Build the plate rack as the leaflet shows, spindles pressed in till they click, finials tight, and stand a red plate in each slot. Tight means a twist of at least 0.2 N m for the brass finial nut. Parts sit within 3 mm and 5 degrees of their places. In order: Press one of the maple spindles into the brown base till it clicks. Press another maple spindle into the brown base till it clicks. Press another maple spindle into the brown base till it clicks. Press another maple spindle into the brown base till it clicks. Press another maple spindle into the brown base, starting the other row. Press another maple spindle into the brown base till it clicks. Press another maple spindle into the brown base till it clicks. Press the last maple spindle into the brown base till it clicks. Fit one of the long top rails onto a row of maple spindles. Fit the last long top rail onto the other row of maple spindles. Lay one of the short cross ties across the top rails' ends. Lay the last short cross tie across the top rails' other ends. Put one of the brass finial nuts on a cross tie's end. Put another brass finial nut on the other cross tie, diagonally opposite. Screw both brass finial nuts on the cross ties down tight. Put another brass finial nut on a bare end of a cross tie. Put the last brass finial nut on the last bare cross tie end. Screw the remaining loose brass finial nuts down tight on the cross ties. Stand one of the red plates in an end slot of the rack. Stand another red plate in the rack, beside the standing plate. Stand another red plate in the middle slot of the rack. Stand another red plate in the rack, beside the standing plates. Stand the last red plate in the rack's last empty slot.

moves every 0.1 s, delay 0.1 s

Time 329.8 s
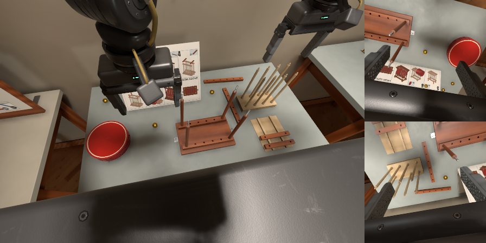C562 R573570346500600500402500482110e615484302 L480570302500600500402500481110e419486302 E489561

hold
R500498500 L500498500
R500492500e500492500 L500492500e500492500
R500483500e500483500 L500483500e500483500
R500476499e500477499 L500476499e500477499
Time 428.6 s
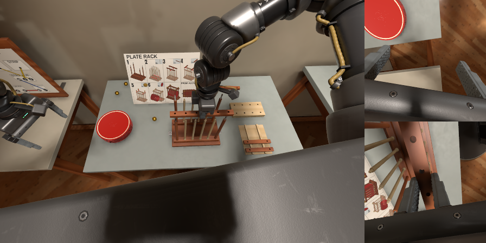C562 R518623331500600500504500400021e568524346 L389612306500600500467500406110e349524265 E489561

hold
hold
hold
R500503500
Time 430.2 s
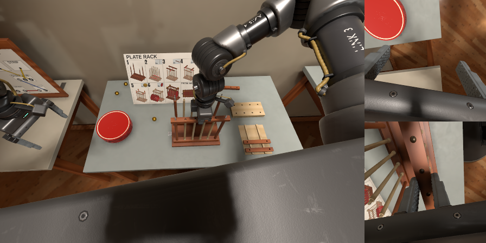C562 R517635331500600500504500400021e566533349 L389612306500600500467500406110e348524265 E489561

hold
hold
R501501500500500500513
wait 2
R500500500
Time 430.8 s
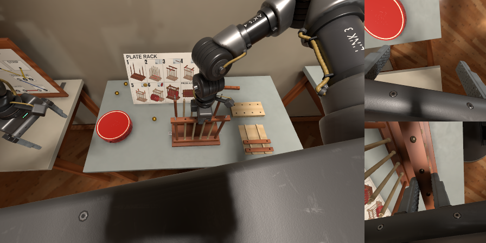C562 R518635331500600500505500400026e566533349 L389612306500600500467500406110e349524266 E489561

hold
hold
R500494499
R500482499
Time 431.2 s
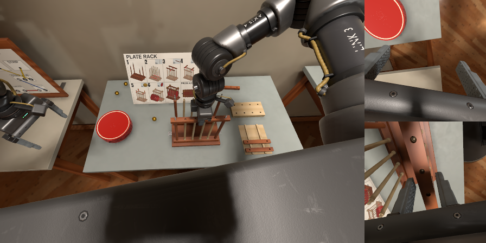C562 R518635331500600500505500400034e566533348 L389612306500600500467500406110e349524265 E489561

R500467500
R499453500
R498452500
R497462499
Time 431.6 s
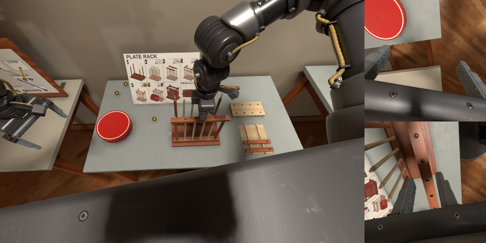C562 R517620331500600500505500400034e568523346 L389612306500600500467500406110e349524265 E489561

R498477499
R499490500
hold
hold
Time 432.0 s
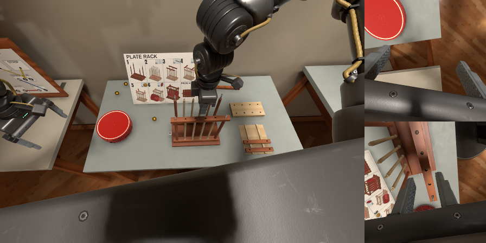C562 R517612330500600500505500400034e569515344 L389612306500600500467500406110e349524266 E489561

hold
B501500501
R500500500 B505500509
B514500524
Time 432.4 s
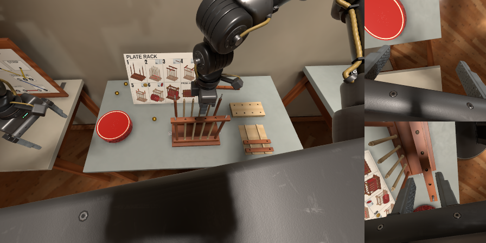C562 R516612331500600500505500400034e569515344 L389612307500600500467500406110e348524266 E489561

L499501501 B523501540
L497502502 B531501554
R496501504 B537502563
B540502568
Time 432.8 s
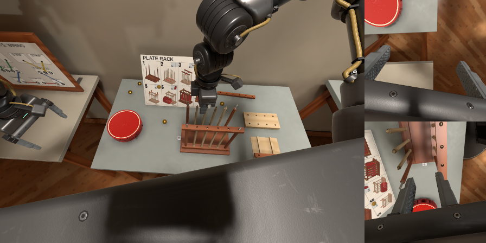C562 R516612331500600500505500400034e572515340 L388612306500600500467500406110e349524267 E489561

R498500499 B540503569
Re497496499 B537502565
B532502554
B525501542
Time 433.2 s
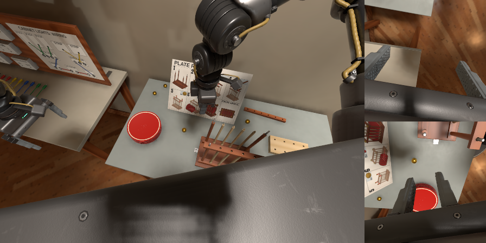C562 R516612330500600500505500400034e572515340 L389612306500600500467500406110e350524266 E489561

R502499499 L501499499 B516501527
B507500511
R504499497 L503498499
hold
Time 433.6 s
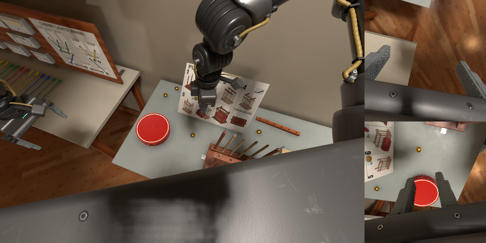C562 R517612330500600500505500400034e569514343 L389612306500600500467500406110e349524264 E489561

L502499499
hold
hold
hold
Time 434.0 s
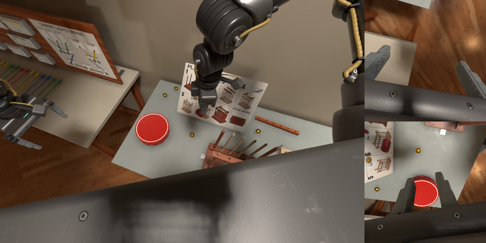C562 R516612331500600500505500400034e569514344 L389612307500600500467500406110e348524266 E489561

hold
hold
R511502501500501500511
R522505504500502500500
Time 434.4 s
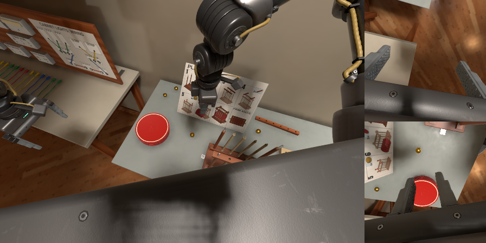C562 R517612331500600500505500400034e569514344 L389612307500600500467500406110e348524266 E489561

R536508507500504500500
R546510509500505500500
R553511509500505500500
R554512509500505500500e555511486
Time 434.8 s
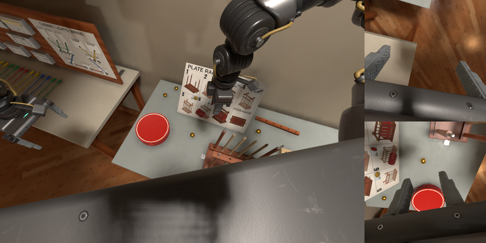C562 R532615333500600500499500400045e583517342 L389612306500600500467500406110e349524265 E489561

R553512509500506500500e554511482
R552511509500506500500e553512478
R552512509500505500500e550515476
R551513510500505500500e547515474
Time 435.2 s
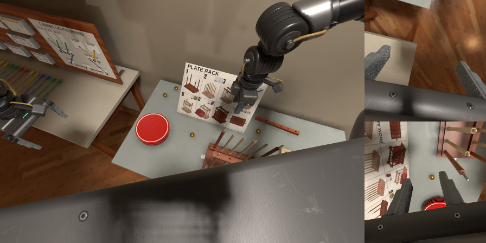C562 R554620337500600500491500400045e605522335 L389612306500600500467500406110e349524265 E489561

R552515510501506499500
R552517509501506499500
R550520509500505500500
R549523509500505500500e533526472
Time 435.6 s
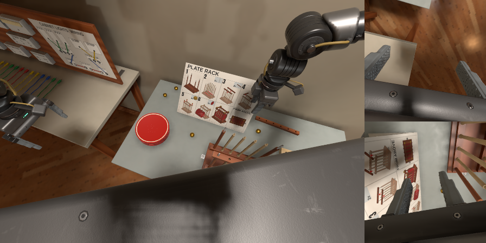C562 R575627341500600500483500401045e624529324 L389612306500600500467500406110e348524265 E489561

R548525509500506499500e528525474
R547527508500506499500e525524475
R546529508501506500500e519525477
R544529508501505500500e516520480
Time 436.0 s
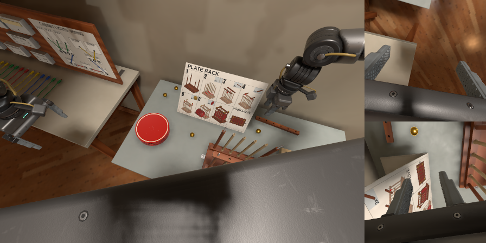C562 R595638345500600499476499403045e636540313 L389612306500600500467500406110e348525265 E489561

R544530508501505500500e513521483
R544529509501505500500
R545530508500506499500
R544530509500506499500
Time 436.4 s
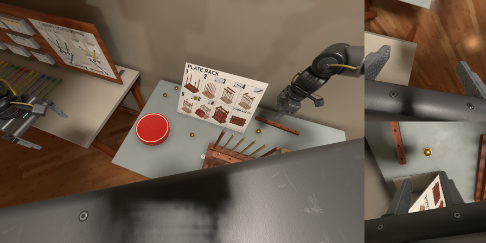C562 R613650348500600500469500405045e642548306 L389612307500600500467500406110e348524265 E489561

R543530509501506500500
R543530508501505500500
R543530508501505500500
R541528508501505500500
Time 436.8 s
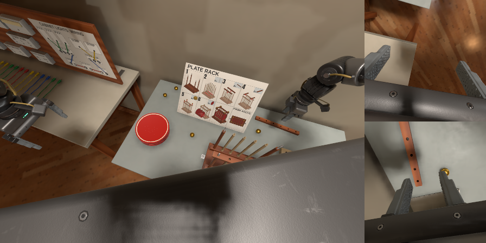C562 R631662351500600500461500408045e642553305 L389612306500600500467500406110e348524265 E489561

R532522507501504500500
R521515505500503499500
R510507503
hold
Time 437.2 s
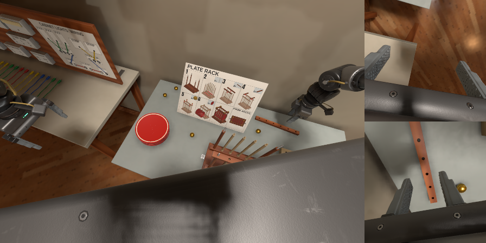C562 R643671354500600500457500410045e639559308 L389612306500600500467500406110e348524265 E489561

R500500500501500500500
hold
hold
R497509501
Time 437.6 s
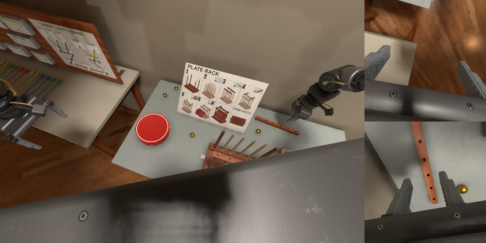C562 R644671354500600500457500410045e639559308 L389612307500600500467500406110e349524266 E489561

R495520502
R492533503
R492540504
R494540503
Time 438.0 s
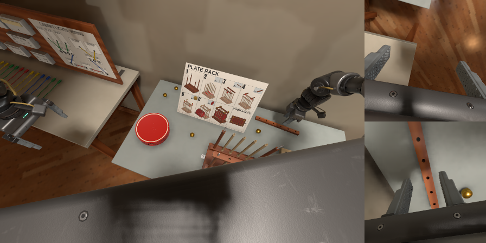C562 R641681355500600500457500410045e636564311 L389612307500600500467500406110e349524266 E489561

R497535502
R499527500
R499519500500500500460
R500510500500500500460
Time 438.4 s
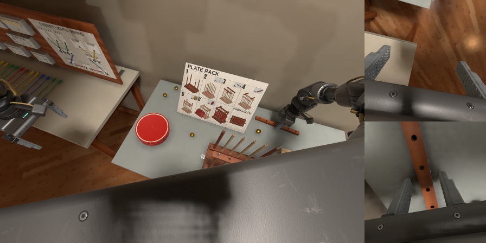C562 R640694355500600500457500410045e628576315 L389612306500600500467500406110e348524265 E489561

R500505500500500500460
R501502499500500500460
R500500500501500500472
R500500500
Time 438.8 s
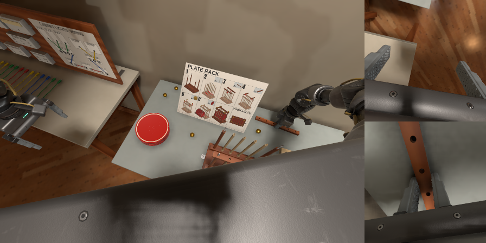C562 R640696356500600500456500410021e627579316 L389612306500600500467500406110e349524265 E489561

R500500500500500500500
hold
hold
hold
R500488500
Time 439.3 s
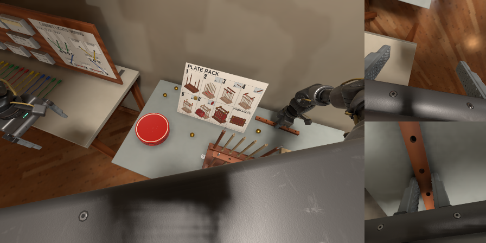C562 R640696356500600500456500410021e627579316 L389612306500600500467500406110e348524265 E489561

R500475500
R499459500
R497448500
R496442500
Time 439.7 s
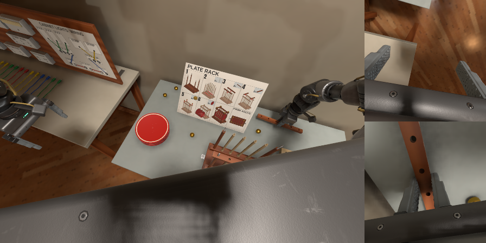C562 R640687356500600500457500410021e632571314 L389612306500600500467500406110e348524265 E489561

R495441500
R495442501e515467485
R495441501e513470486
R495442501e511475487
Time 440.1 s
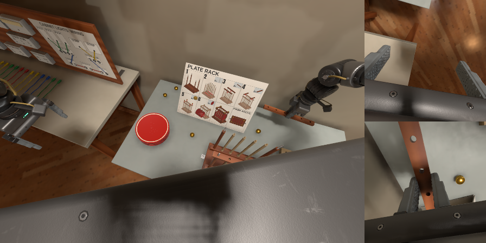C562 R638663356500600501457501410021e640556307 L389612307500600500467500406110e348524266 E489561

R494442501e509480487
R494441501e506481489
R493442501
R485445503
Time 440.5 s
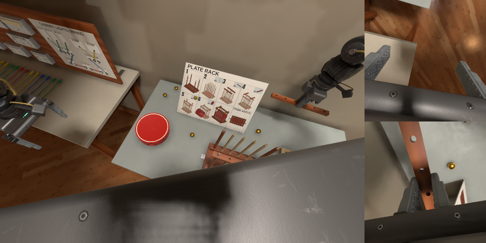C562 R636639356500600501457501410021e645547301 L389612307500600500467500406110e348524266 E489561

R475451504e495478506
R461462507e490474514
R451473509e484474522
R445481509e481478525
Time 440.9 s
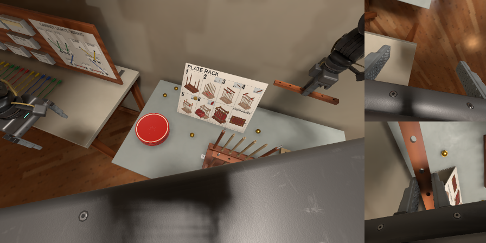C562 R626620358500600501456501410021e643539302 L389612307500600500467500406110e348524266 E489561

R447483509e479477525
R458488507e482481520
R471491505e486485514
R485496502e493494507
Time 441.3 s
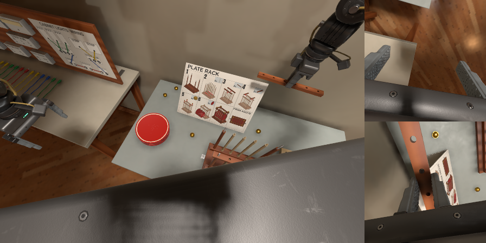C562 R606613361501600500456500410021e636529311 L389612306500600500467500406110e349524265 E489561

hold
hold
hold
hold
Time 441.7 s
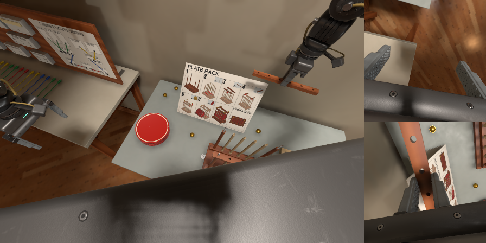C562 R602612362500600500456500410021e634528313 L389612307500600500467500406110e348524265 E489561

B497500498
B488500493
B476500486
B464501478
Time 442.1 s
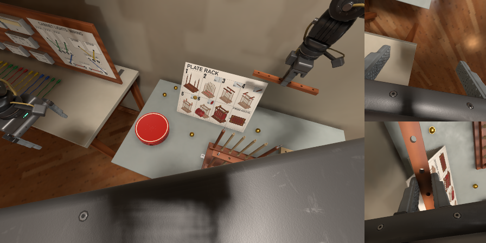C562 R602612361500600500456500410021e635528311 L389612306500600500467500406110e349524264 E489561

R503497493 L503497494 B453501472
B444502468
B439502465
B437502464
